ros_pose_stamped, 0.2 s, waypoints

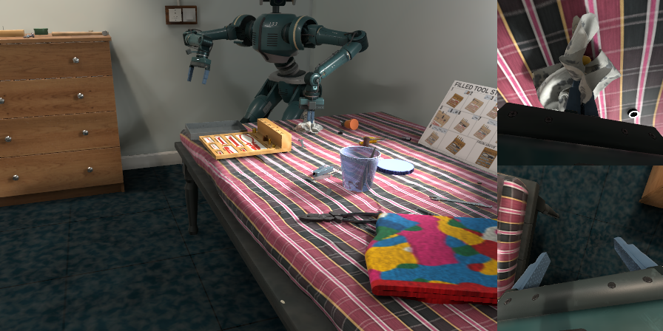R 443 -195 178, 34 0 -94, 0 -100 0, 110. L 312 461 34, 1 0 -100, -66 75 -1, 2. Base. Camera 2015 1656 575, -69 -64 -34, -68 73 0
right_pose: {position: {x: 0.4435, y: -0.1948, z: 0.1780}, orientation: {x: 0.985, y: -0.001, z: 0.170, w: 0.002}}
right_gripper: {position: 0.1100}
left_pose: {position: {x: 0.3125, y: 0.4606, z: 0.0339}, orientation: {x: -0.353, y: 0.936, z: -0.003, w: 0.002}}
left_gripper: {position: 0.0022}
base: {forward: 0.0000, left: 0.0000, turn_left: 0.000}

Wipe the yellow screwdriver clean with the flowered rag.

right_pose: {position: {x: 0.4436, y: -0.1947, z: 0.1779}, orientation: {x: 0.985, y: -0.001, z: 0.170, w: 0.002}}
left_pose: {position: {x: 0.3037, y: 0.4540, z: 0.0319}, orientation: {x: -0.353, y: 0.936, z: -0.002, w: 0.003}}
left_gripper: {position: 0.0000}
